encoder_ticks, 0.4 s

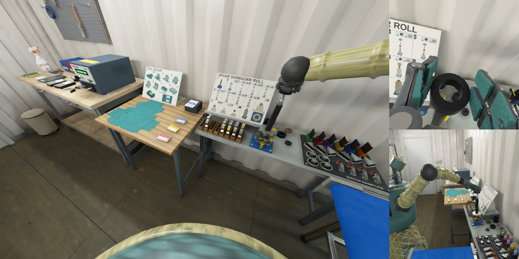R joints 153 43 30 115 60 64 101, 811 -386 367, 75 -43 -50, -50 -87 0, 59. Torso joints 557. Base. Camera 135 8 615, 76 8 -65, 11 -99 0
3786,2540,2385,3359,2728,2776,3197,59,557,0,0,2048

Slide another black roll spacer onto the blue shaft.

3750,2545,2375,3380,2674,2778,3248,49,557,0,0,2048
